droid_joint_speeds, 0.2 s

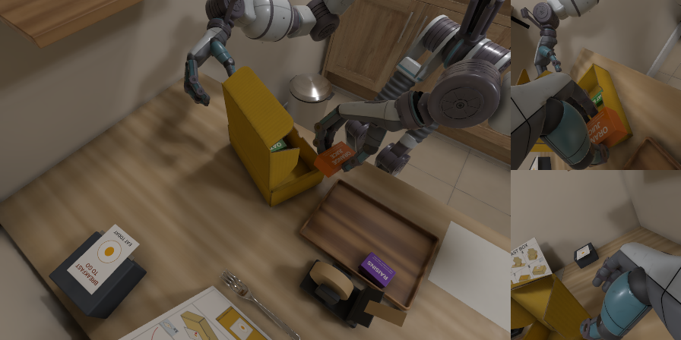R joints 33 22 -3 107 64 -60 32, 711 -138 935, 4 87 -49, 100 -4 0, 62, tips 22 18 154, 30 100 155, 6 100 155. L joints 90 66 -90 129 58 -39 -19, 564 155 906, 40 6 -91, -13 99 1, 43, tips 21 -25 153, 30 -88 155, 6 -88 154. Torso joints 488. Base. Camera 901 369 1381, -28 -48 -84, -86 50 0

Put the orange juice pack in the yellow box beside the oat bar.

[0.00, 0.00, 0.00, 0.00, 0.00, 0.00, 0.00, 0.48, 0.000, 0.000, 0.000, 0.000, 0.000, 0.000, 0.000, 0.000, 0.000, 0.05, -0.45, -0.01, -0.17, 0.17, -0.01, -0.42, 0.76, 0.000, 0.000, 0.000, 0.000, 0.000, 0.000, 0.000, 0.000, 0.000, 0.000, 0.000, 0.000, 0.00]
